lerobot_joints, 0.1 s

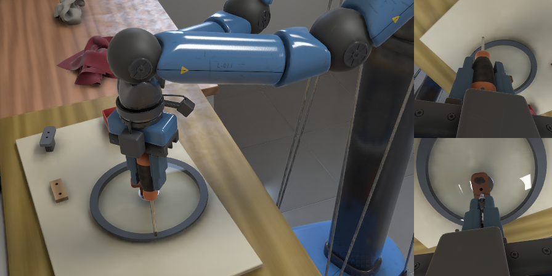R joints -5 14 87 0 -101 38, 518 -174 113, -1 0 -100, -54 -84 0, 8. L joints -26 41 61 0 -103 50, 606 -40 218, 0 0 -100, 40 -92 0, 29. Torso joints 843. Base. Camera 972 492 801, -54 -57 -62, -72 69 -1
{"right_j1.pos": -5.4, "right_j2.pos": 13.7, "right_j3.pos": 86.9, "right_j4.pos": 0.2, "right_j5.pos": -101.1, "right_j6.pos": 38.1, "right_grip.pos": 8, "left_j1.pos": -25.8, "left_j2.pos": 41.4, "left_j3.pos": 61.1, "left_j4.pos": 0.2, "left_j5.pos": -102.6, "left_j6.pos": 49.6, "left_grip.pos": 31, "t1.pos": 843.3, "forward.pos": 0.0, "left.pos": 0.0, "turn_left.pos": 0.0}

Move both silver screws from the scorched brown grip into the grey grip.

{"right_j1.pos": -3.1, "right_j2.pos": 14.3, "right_j3.pos": 86.1, "right_j4.pos": 0.3, "right_j5.pos": -100.8, "right_j6.pos": 30.6, "right_grip.pos": 5, "left_j1.pos": -25.9, "left_j2.pos": 41.4, "left_j3.pos": 61.0, "left_j4.pos": 0.2, "left_j5.pos": -102.6, "left_j6.pos": 49.7, "left_grip.pos": 21, "t1.pos": 843.3, "forward.pos": 0.0, "left.pos": 0.0, "turn_left.pos": 0.0}
